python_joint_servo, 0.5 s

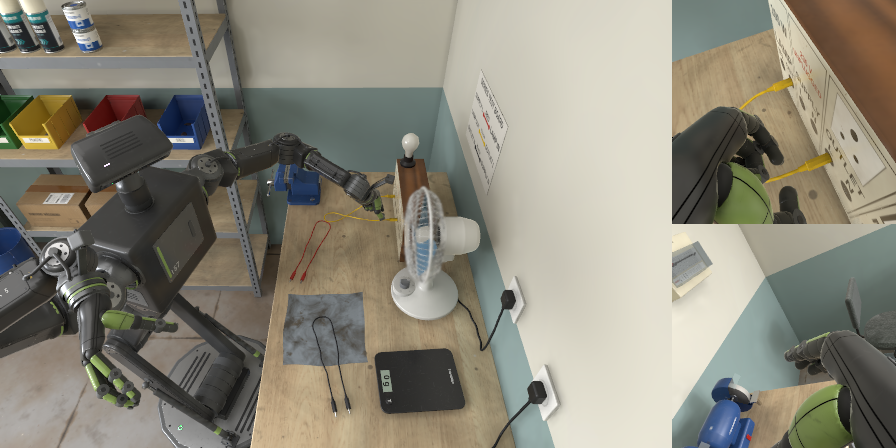R joints 30 117 26 137 80 -93 147, 345 -357 1375, 89 10 -45, 13 -99 5, 96, tips 15 -12 123, 21 106 124, 4 106 125, -13 107 122, -28 104 102. L joints 59 66 -64 93 43 -91 142, 515 497 946, 45 -4 -89, 29 -94 18, 11, tips 18 -28 106, 18 -66 108, 7 -43 71, -10 -41 60, -22 -39 55. Torso joints 459. Base. Camera 720 -561 1977, -24 66 -71, 95 32 -2
right.servo_j([0.518, 2.041, 0.456, 2.398, 1.395, -1.617, 2.563])
right.gripper.move(0.096)
right.move_thumb(0.015, -0.012, 0.123)
right.move_index(0.021, 0.106, 0.124)
right.move_middle(0.004, 0.106, 0.125)
right.move_ring(-0.013, 0.107, 0.122)
right.move_little(-0.028, 0.104, 0.102)
left.servo_j([1.025, 1.151, -1.113, 1.618, 0.753, -1.589, 2.473])
left.gripper.move(0.011)
left.move_thumb(0.018, -0.028, 0.106)
left.move_index(0.018, -0.066, 0.108)
left.move_middle(0.007, -0.043, 0.071)
left.move_ring(-0.010, -0.041, 0.060)
left.move_little(-0.022, -0.039, 0.055)
torso.move(0.459)
base.move(0.000, 0.000, 0.000)

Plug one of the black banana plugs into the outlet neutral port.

right.servo_j([0.517, 2.043, 0.457, 2.396, 1.397, -1.617, 2.562])
left.servo_j([1.053, 1.090, -1.171, 1.934, 0.703, -1.727, 2.547])
left.gripper.move(0.012)
left.move_middle(0.007, -0.044, 0.074)
left.move_ring(-0.010, -0.040, 0.066)
left.move_little(-0.021, -0.039, 0.060)
